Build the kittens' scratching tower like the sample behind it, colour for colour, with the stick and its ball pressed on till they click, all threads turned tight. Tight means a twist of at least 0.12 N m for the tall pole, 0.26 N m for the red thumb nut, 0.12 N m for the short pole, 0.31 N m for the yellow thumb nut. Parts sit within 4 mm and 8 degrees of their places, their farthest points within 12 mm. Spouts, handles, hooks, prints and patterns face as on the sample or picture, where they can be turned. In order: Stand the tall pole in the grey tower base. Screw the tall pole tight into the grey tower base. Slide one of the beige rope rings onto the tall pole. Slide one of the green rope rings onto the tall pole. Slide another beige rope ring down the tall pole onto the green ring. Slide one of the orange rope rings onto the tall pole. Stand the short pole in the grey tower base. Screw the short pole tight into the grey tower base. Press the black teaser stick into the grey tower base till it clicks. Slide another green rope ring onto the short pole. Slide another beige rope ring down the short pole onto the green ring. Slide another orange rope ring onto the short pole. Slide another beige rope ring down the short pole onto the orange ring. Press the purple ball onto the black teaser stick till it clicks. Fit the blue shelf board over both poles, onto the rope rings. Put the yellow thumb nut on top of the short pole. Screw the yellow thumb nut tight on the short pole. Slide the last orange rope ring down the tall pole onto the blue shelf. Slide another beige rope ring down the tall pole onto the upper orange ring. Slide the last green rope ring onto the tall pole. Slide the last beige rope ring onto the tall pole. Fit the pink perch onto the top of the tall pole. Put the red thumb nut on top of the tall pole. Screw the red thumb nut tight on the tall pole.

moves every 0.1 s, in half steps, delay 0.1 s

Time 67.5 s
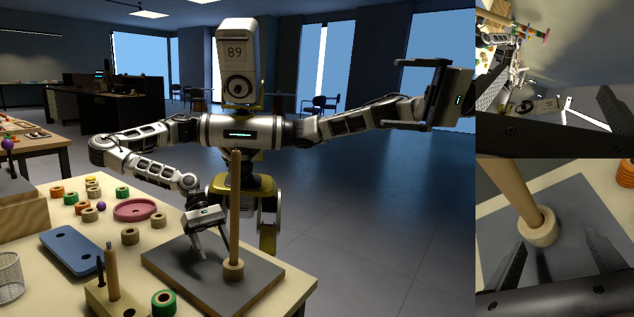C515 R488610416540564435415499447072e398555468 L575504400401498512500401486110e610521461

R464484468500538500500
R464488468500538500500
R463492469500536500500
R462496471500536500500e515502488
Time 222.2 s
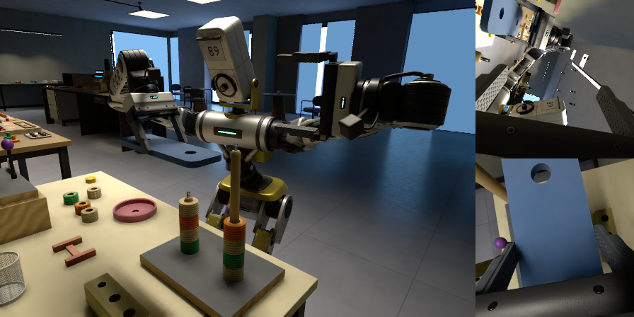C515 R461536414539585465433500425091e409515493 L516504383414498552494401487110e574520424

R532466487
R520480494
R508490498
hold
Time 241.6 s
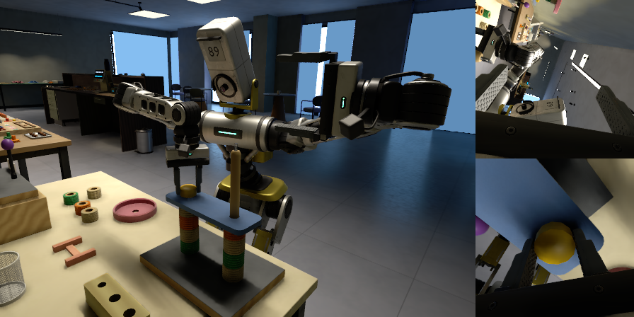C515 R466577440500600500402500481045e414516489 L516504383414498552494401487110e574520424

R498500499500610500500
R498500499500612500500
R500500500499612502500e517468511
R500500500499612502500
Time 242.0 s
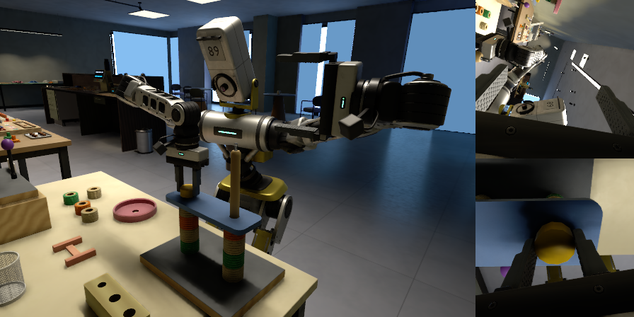C515 R466577440500600500419500559045e416511491 L516504383414498552494401487110e574520424

R500500500499612502500
R500500500499610502500
R500500500499610502500
R498500499499604502500
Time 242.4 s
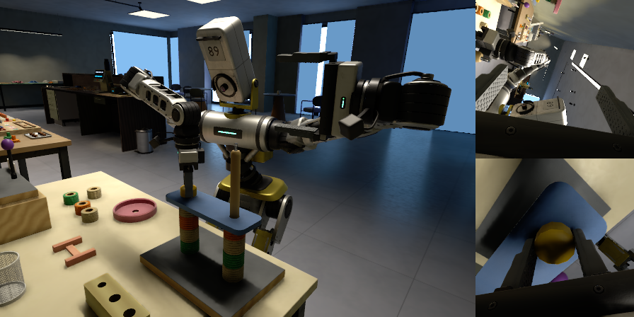C515 R466577440500600500498500600045e421503493 L516504383414498552494401487110e574520424

R498500499499566502500
R498500499499524502500
hold
hold
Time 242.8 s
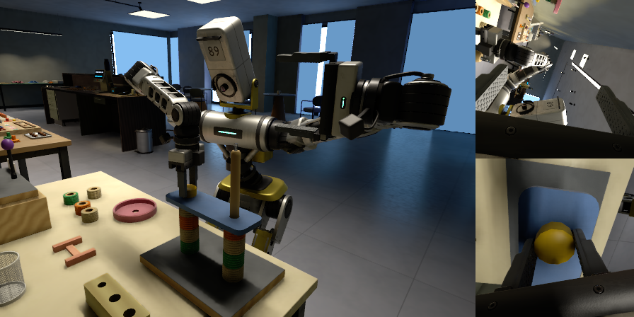C515 R466577440500600500537500593045e423501494 L516504383414498552494401487110e574520424

R500500500499456502511
R500500500499412502500
R498500499500394500500
R500500500500392500500
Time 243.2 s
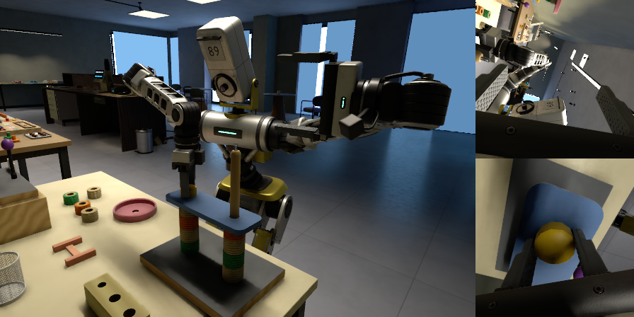C515 R466577440500600500507500600045e421503493 L516504383414498552494401487110e574520424

R500500500499392502500
R500500500499392502500e487520494
R500502500500392500500
R500502500500394500500
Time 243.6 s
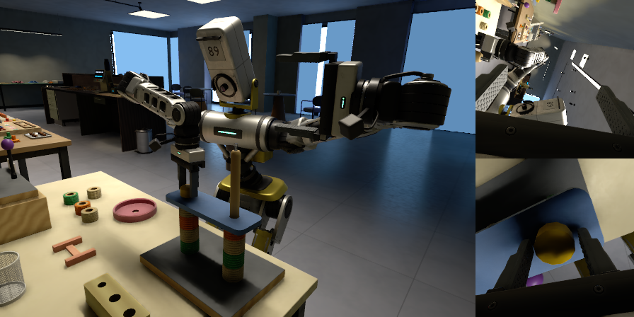C515 R466577440499600500433500574056e417509491 L516504383414498552494401487110e574520424

R500500500500394500500
R500500500500392500500
R500500500502392501500
R500500500502392501500
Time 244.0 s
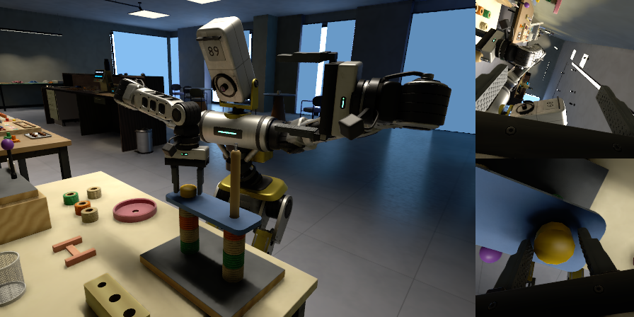C515 R466577440500600499400500504056e414514490 L516504383414498552494401487110e574520424

R500500500500392500500e493516496
R500500500500394500500
R500500500500394500500
R502502501500392500500
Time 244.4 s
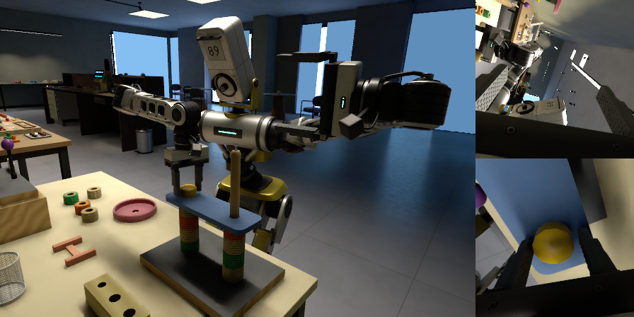C515 R466577440499600500427499431056e413519488 L516504383414498552494401487110e574520424

R500500500500392500500
R500500500502392501500
R500500500502394501500
R500500500500394500500
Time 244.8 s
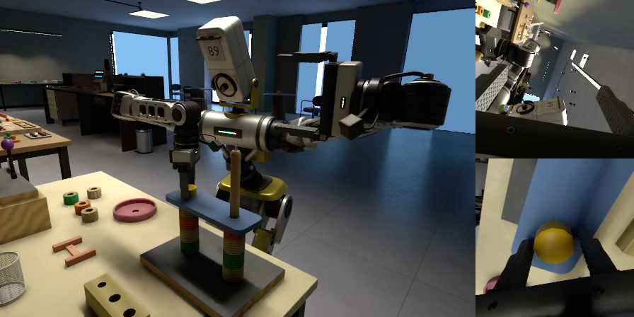C515 R466577440500600500499500400056e412523487 L516504383414498552494401487110e574520424

R500500500500392500500
R500500500500392500500e499510497
R500500500502392501500
R500500500502392501500
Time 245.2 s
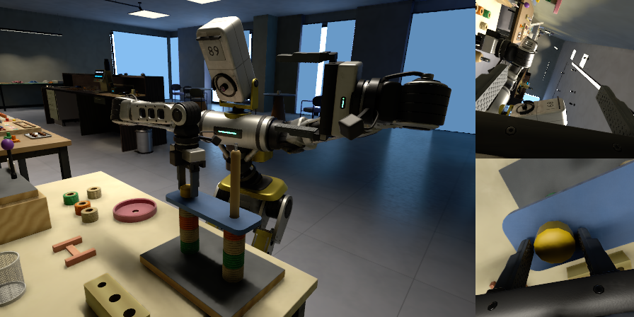C515 R466577440500600500570500429056e411527486 L516504383414498552494401487110e574520424

R500502500500392500500
R500500500500394500500
R500500500500394500500
R500500500500400500500
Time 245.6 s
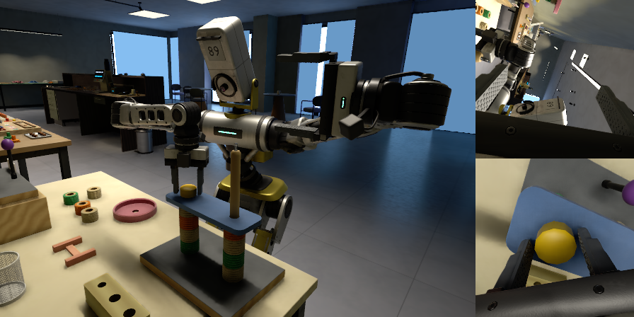C515 R466577440500600500600500501056e411530486 L516504383414498552494401487110e574520424

R500500500500436500500
R500500500500476500500
hold
R500500500500500500483
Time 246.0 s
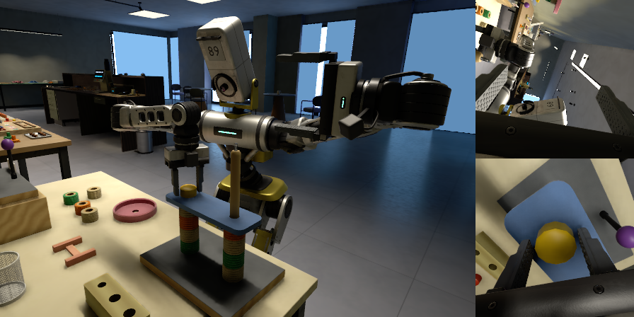C515 R466577440500600500588500547056e411532485 L516504383414498552494401487110e574520424

hold
hold
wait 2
R498502499500502500493
R498502499500508500500
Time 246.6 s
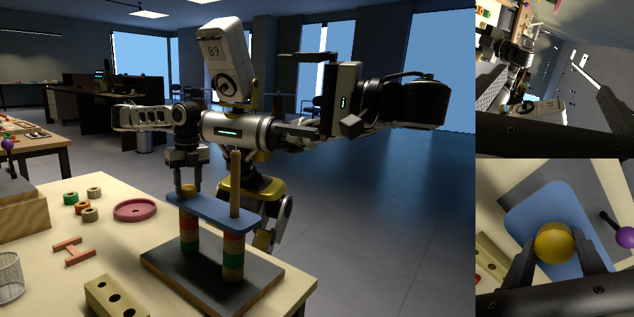C515 R466577440500600500588500547045e411532485 L516504383414498552494401487110e574520424

R498502499500546500500
R498502499500588500500e500484504
R498502499500608500500
R498502499500612500500
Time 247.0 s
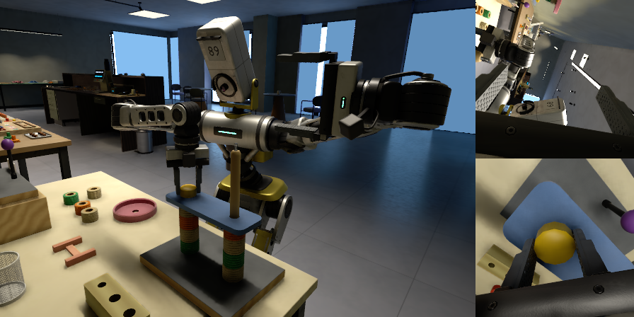C515 R466577440500600500599500517045e411530486 L516504383414498552494401487110e574520424

R498502499500614500500
R498502499500614500500
R498502499500614500500
R498502499500614500500
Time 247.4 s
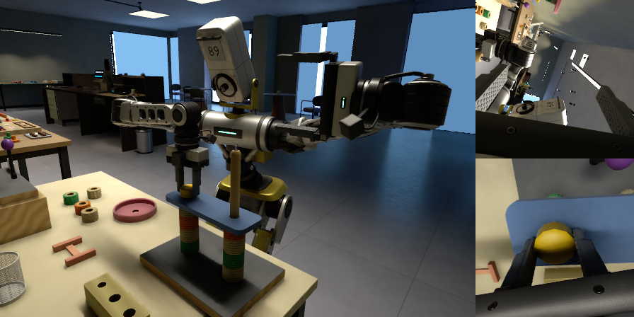C515 R466577440500600500572500431045e411527486 L516504383414498552494401487110e574520424

R498502499500614500500e500480507
R498502499499612502500
R498502499499612502500
R498502499498614499500
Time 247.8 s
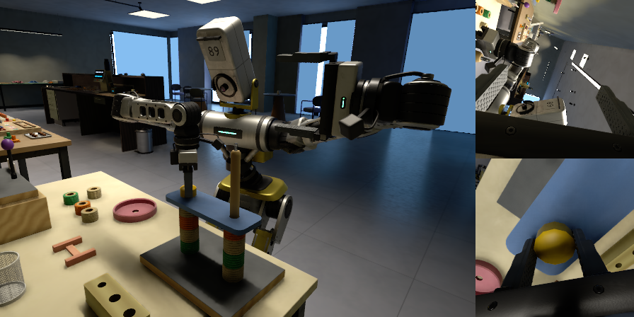C515 R466577440500600500509500400045e412524487 L516504383414498552494401487110e574520424

R498502499498614499500
R498502499499612502500
R498502499499612502500e507472507
R498502499499612502500
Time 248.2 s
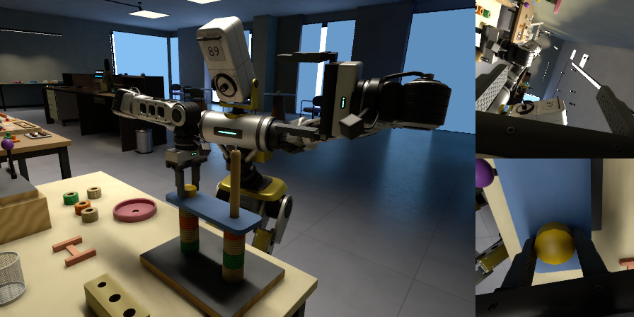C515 R466577440500600500432500427045e412521488 L516504383414498552494401487110e574520424

R498502499499612502500
R498502499499610502500
R498500499499610502500
R498500499499612502500
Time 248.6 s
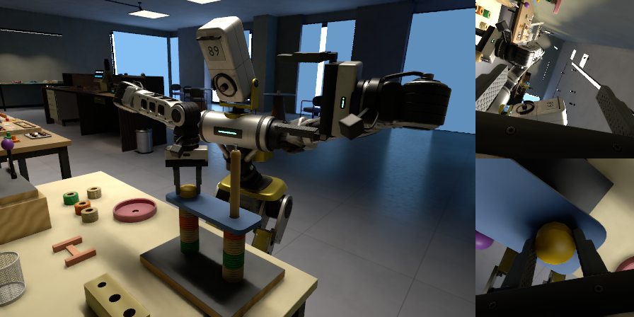C515 R466577440500600500400500501045e414515489 L516504383414498552494401487110e574520424

R498500499499612502500e515468510
R498500499499612502500
R498500499499612502500
R500500500499612502500
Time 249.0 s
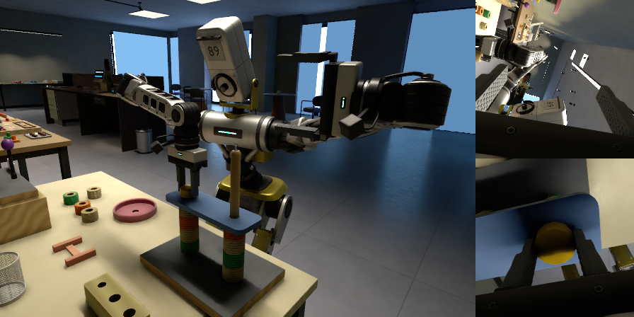C515 R466577440500600500433500574045e417510491 L516504383414498552494401487110e574520424

R500500500500612500500
R498500499500612500500
R498500499500612500500
R498500499500604500500
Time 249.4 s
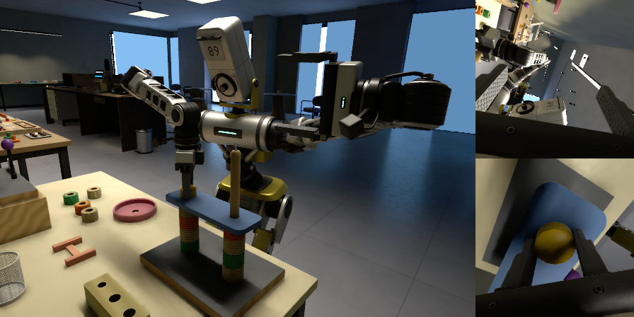C515 R466577440500600500509500600045e420504493 L516504383414498552494401487110e574520424

R498500499500564500500
R498500499500524500500
hold
hold
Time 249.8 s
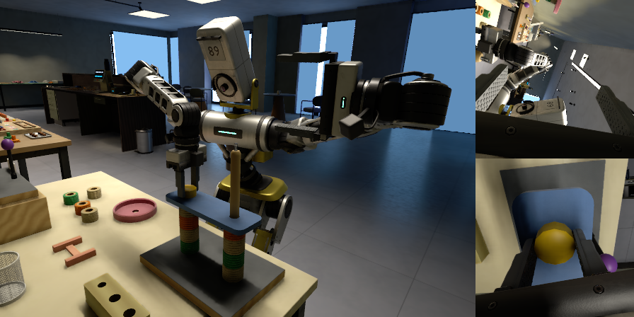C515 R466577440500600500556500583045e423500494 L516504383414498552494401487110e574520424

R500500500500452500511
R500500500500406500500
R500500500500388500500
R500500500500388500500
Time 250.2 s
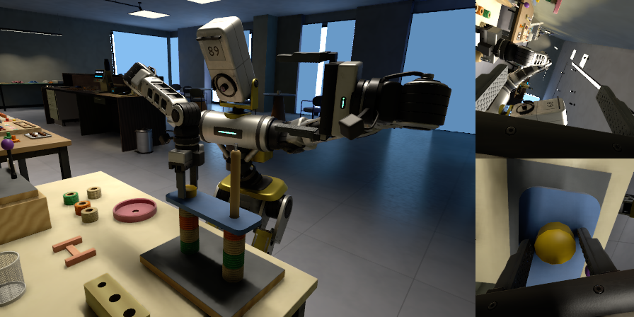C515 R466577440500600500526500597056e421503493 L516504383414498552494401487110e574520424

R500500500500390500500e485522493
R500500500500390500500
R500500500499388502500
R500500500500388500500
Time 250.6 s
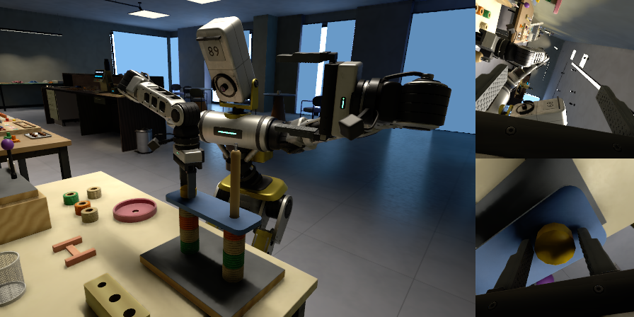C515 R466577440500600500447500585056e417508492 L516504383414498552494401487110e574520424

R500500500502388501500
R500500500502388501500
R500500500500390500500
R500500500500390500500
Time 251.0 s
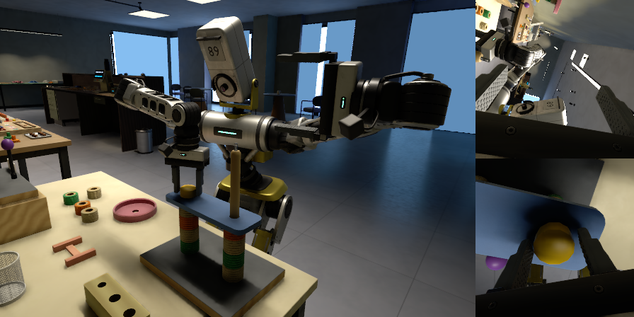C515 R466577440499600500402499517056e415514489 L516504383414498552494401487110e574520424

R500502500500388500500
R500502500500388500500
R500500500500388500500e495516497
R500500500500388500500
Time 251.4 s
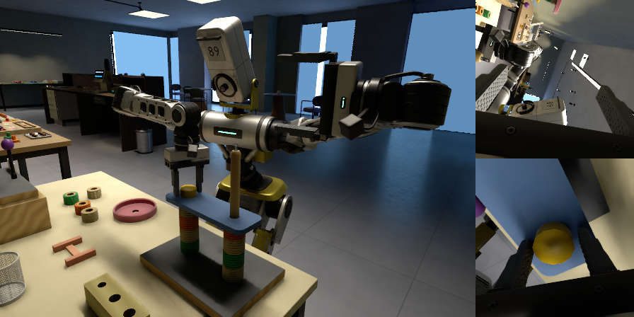C515 R466577440500600500420500440056e412520488 L516504383414498552494401487110e574520424

R502500501500390500500
R500500500502390501500
R500500500502388501500
R500500500500388500500
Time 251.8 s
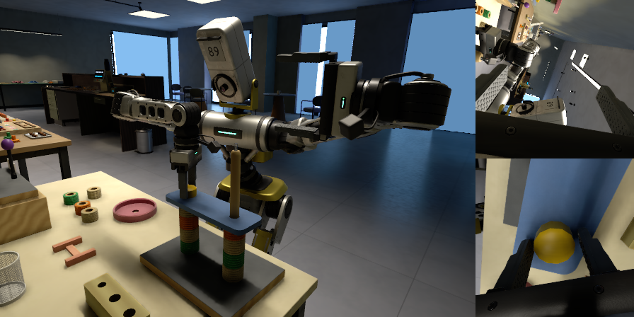C515 R466577440499600500501500400056e412525487 L516504383414498552494401487110e574520424

R500500500500388500500
R500500500500388500500e500510496
R500500500502388501500
R500500500500388500500
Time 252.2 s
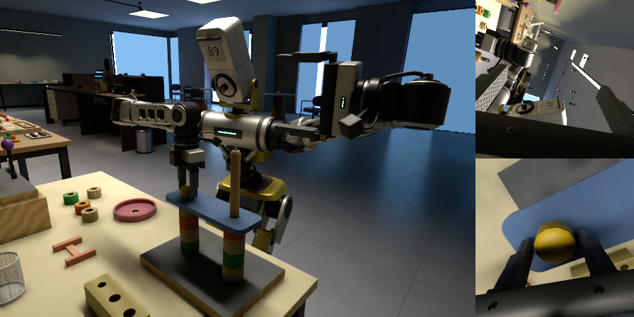C515 R466577440500600500574500433056e411528486 L516504383415498552494401487110e574520424

R500502500500390500500
R500500500500390500500
R500500500502388501500
R500500500502396501500
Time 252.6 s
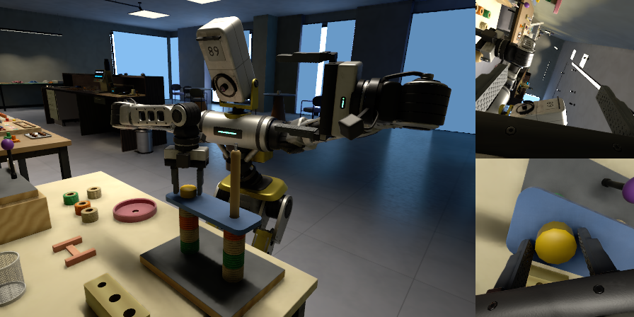C515 R466577440500600500600500499056e411531486 L516504383414498552494401487110e574520424

R500500500500434500500
hold
R500500500500496500500
R500500500500500500483
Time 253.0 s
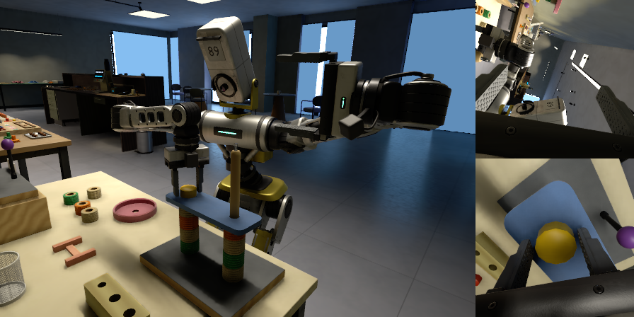C515 R466577440500600500588500547056e411532485 L516504383414498552494401487110e574520424

hold
hold
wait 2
R498502499500500500493
R498504499500508500500
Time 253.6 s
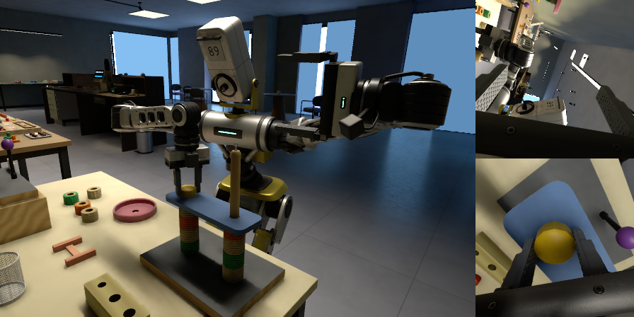C515 R466577440500600500588500547045e411532485 L516504383414498552494401487110e574520424

R498504499500546500504
R498504499500588500500e501486503
R498504499500608500500
R498504499500612500500
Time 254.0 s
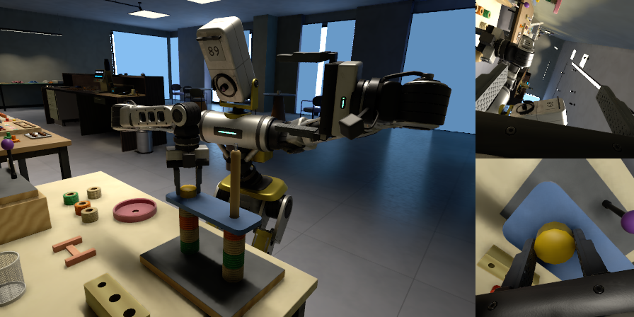C515 R466577440500600500599500517045e411531485 L516504383414498552494401487110e574520424

R498504499500614500500
R498504499500614500500
R498504499500614500500
R498504499499614502500
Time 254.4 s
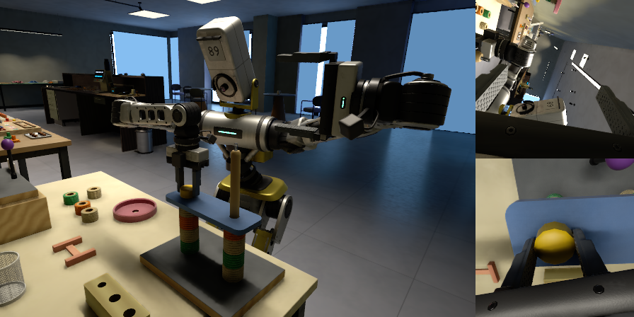C515 R466577440500600500573500431045e411528486 L516504383414498552494401487110e574520424

R498502499499614502500e500480507
R498502499498614499500
R498502499497612501500
R498502499499612502500
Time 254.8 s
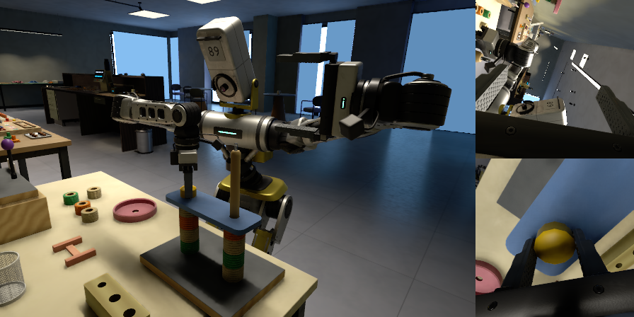C515 R466577440500600500508500400045e411525487 L516504383414498552494401487110e574520424

R498502499499612502500e503478507
R498502499499612502500
R498502499499612502500
R498502499499612502500
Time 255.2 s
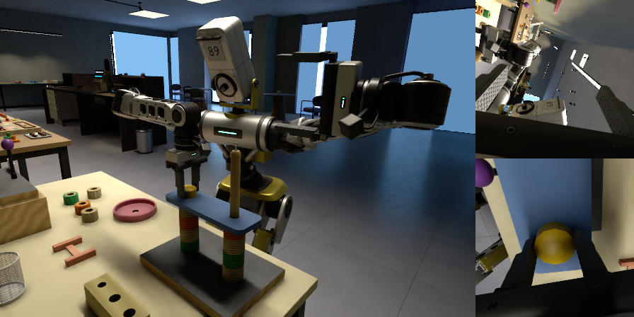C515 R466577440500600501432500427045e412521488 L516504383415498552494401487110e574520424

R498502499499612502500e506474509
R498502499499612502500
R498502499499612502500
R498502499499612502500
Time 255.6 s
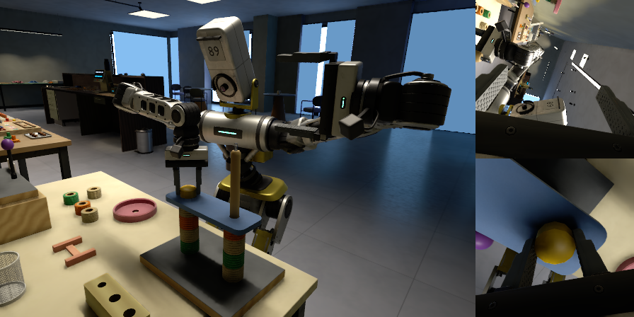C515 R466577440500600500400500501045e414516489 L516504383414498552494401487110e574520424

R498502499499612502500
R498502499499612502500e516468508
R498502499499612502500
R498502499499610502500
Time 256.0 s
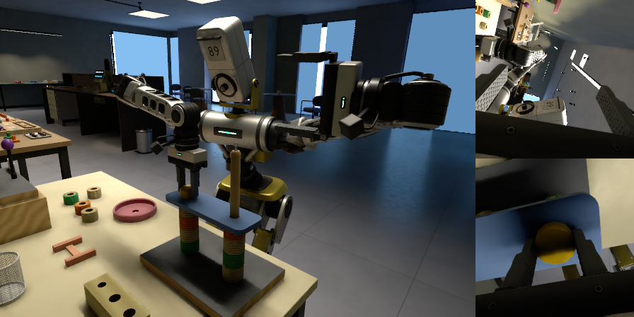C515 R466577440500600500433500574045e416511491 L516504383415498552494401487110e574520424

R498502499500610500500
R498500499500612500500
R498500499500612500500
R498500499500604500500
